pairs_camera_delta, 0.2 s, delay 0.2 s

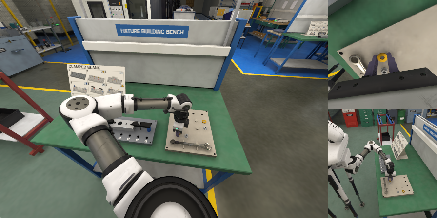R 83 134 631, 0 72 69, 31 -66 68, 27. Base. Head 8 44. Camera 548, 0 -72 -70

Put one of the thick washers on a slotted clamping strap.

position x=-4 y=-39 z=-37 rotation rx=+0.0 ry=+0.1 rz=+0.0 grip=-27 | base forward=+0 left=+0 turn_left=+0.0
